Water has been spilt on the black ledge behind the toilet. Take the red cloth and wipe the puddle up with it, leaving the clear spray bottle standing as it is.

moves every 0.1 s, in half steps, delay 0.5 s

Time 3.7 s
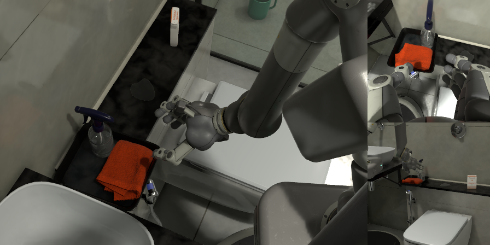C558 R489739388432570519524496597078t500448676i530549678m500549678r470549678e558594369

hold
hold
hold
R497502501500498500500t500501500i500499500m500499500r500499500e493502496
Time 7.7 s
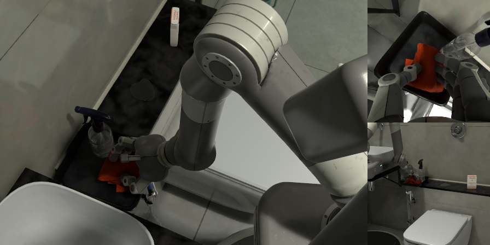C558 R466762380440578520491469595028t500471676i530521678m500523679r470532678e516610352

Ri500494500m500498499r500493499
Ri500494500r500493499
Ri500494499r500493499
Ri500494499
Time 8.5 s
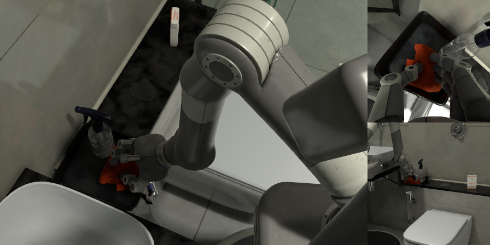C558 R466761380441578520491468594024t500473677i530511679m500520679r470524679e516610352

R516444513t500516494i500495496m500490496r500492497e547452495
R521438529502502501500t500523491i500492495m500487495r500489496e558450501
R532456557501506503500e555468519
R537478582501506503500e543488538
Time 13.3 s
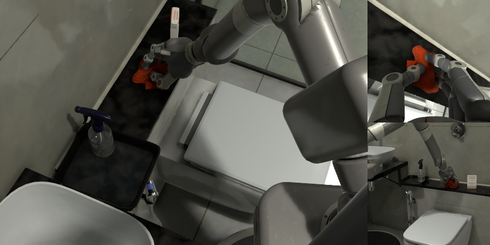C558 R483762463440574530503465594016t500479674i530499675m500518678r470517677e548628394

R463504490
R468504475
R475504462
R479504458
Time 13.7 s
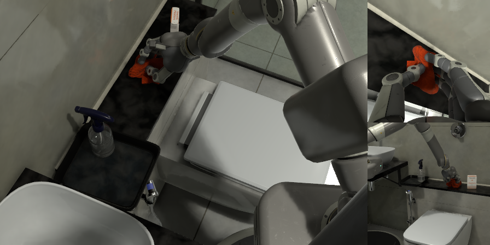C558 R479762467441575530503465594016t500479674i530499675m500519678r470517677e547630395

R482504457
R483504455
R483504455
R480504456
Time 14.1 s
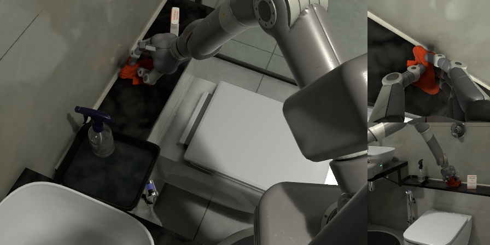C558 R471762463440574530503464593015t500480674i530499675m500519678r470518677e543630393

R480504456
R483504455
R483504455
R484504458
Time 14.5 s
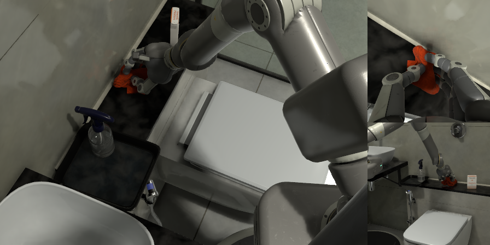C558 R468762455440574531503464593015t500480674i530499675m500519678r470518677e539628390

R483504462
R490504475
hold
hold
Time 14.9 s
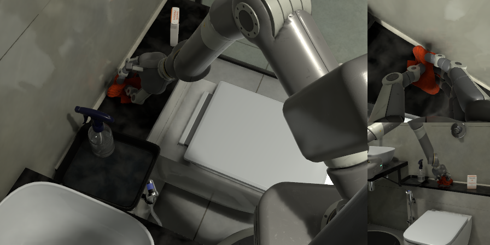C558 R464762447440574531503464593015t500480674i530499675m500519678r470518677e533626385

hold
hold
hold
hold
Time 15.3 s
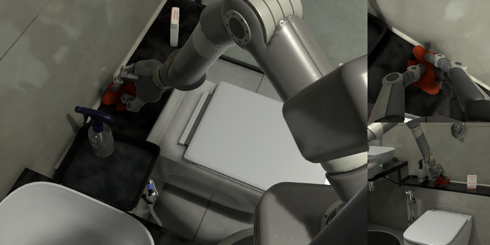C558 R462762441440574531503464593015t500480674i530499675m500519678r470518677e529624381

hold
hold
hold
hold
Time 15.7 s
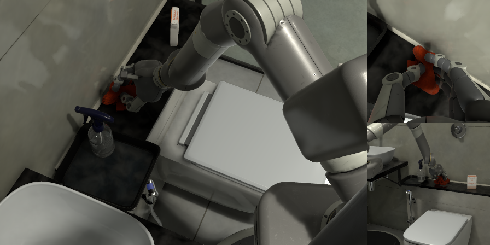C558 R462762441440574531503464593015t500480674i530499675m500519678r470518677e529624381

hold
hold
R504486493
R508466488e522468493
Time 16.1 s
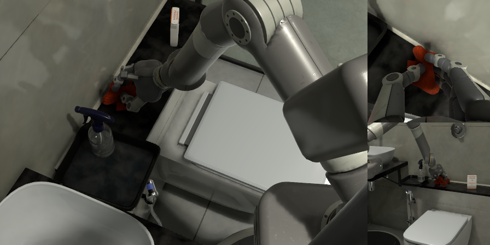C558 R462762441440574531503464593015t500480674i530499675m500519678r470518677e529624381

R518448478e531450484
R525440464497502501500
R533452436496502500500
R539472415493502501500
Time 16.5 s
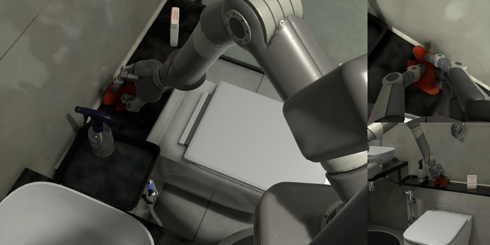C558 R462761441440574531503464593016t500480674i530499675m500519678r470518677e529623380

R542486405493500501500
R540492401491500500500e509462462
R530494398491502500500e504468462
R516496398491502500500e497474458
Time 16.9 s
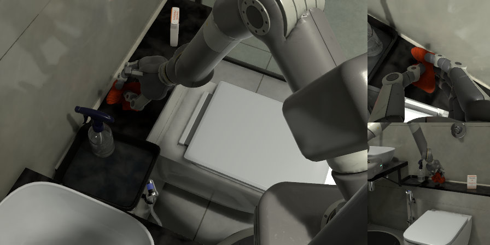C558 R467750432441575530504466594016t500480674i530499674m500519678r470518677e534611374

R498500400491502500500e486482457
R480504404491502500500e478490459
R468508409491502500500
R464514416491502500500
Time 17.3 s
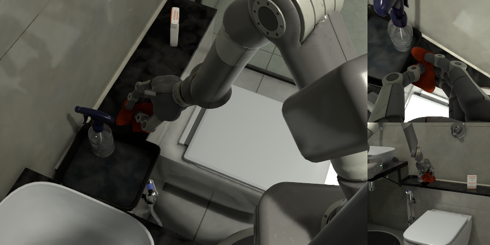C558 R476748411440576527505471596016t500480674i530498674m500519678r470518677e535602364

R469528437493500501500
R476544459496500500500
R486546479497500501500
R493538492
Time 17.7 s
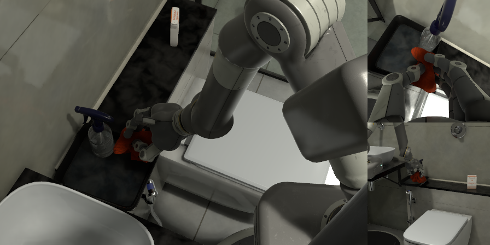C558 R473748392441577523507476597015t500480674i530498674m500519678r470518677e532599357

R498520499
R500506500
hold
hold
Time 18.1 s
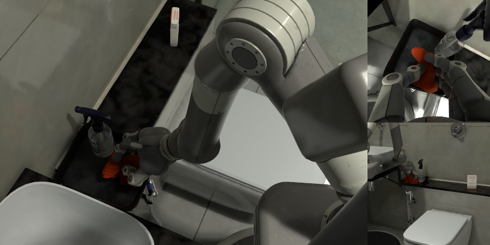C558 R467756379441578521508480598015t500480674i530498674m500519678r470518677e521605352

R500500500496506500500t500515494i500499499m500488496
R500498500492510503500t500502499i500513504m500500499r500504501
R500496500491510504500t500477503i500534507m500521502r500526503
R503496499492510503500t500464503i500558504m500531502r500536502
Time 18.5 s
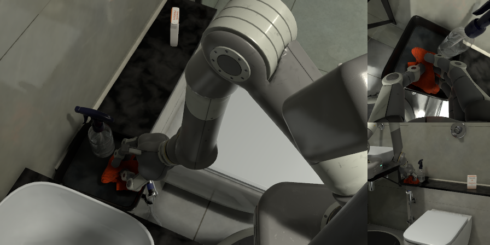C558 R466759379440578520508480598015t500480674i530498674m500519678r470517677e519608352

R502496501493510501500t500465502m500538499r500533500
R500496500495508502500t500470499m500526498r500523498
R501490498t500484498i500514497m500514498
R504482497m500504499
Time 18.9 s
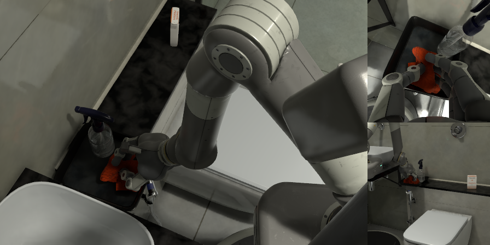C558 R466759379441578520512484598019t500479674i530504676m500521678r470520678e519608353

R510468498t500498499i500503499e530472498
R516454499
R521442502497502501500
R528434507496504503500
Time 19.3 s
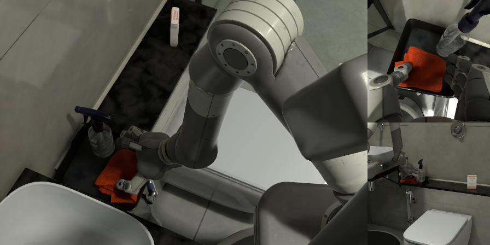C558 R467758379441578520519489598093t500442677i530556679m500558678r470557678e521607354

R535434516495504504500
R536440517494506504500
R528454515494506504500
R517470511496504503500
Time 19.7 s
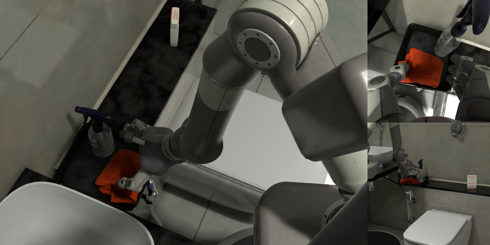C558 R470748379441578520520489597099t500437676i530560678m500560678r470560678e530598351

R508486506
hold
hold
hold
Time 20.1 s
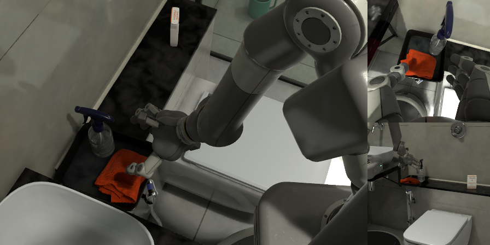C558 R477736382440577520524493597099t500437676i530560678m500560678r470560678e542590349

hold
hold
hold
hold
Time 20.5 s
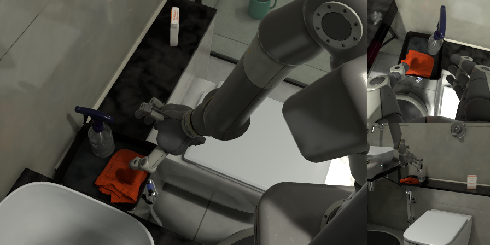C558 R478733383439577520525494597099t500437676i530560678m500560678r470560678e547587348

hold
hold
hold
hold
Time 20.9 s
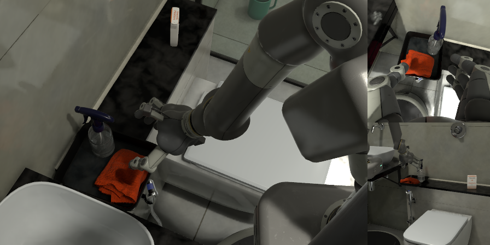C558 R478733383439577520525494597099t500437676i530560678m500560678r470560678e547587348

hold
hold
hold
hold
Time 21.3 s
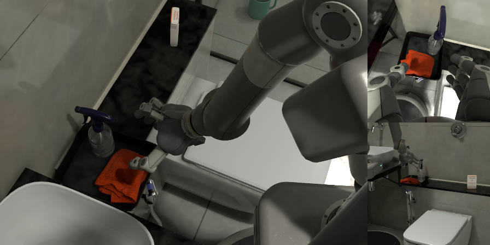C558 R478733383439577520525494597099t500437676i530560678m500560678r470560678e547587348

hold
hold
hold
hold
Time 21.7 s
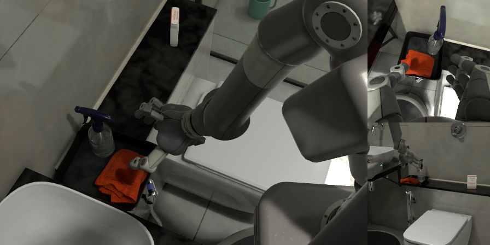C558 R478733383439577520525494597099t500437676i530560678m500560678r470560678e547587348

done
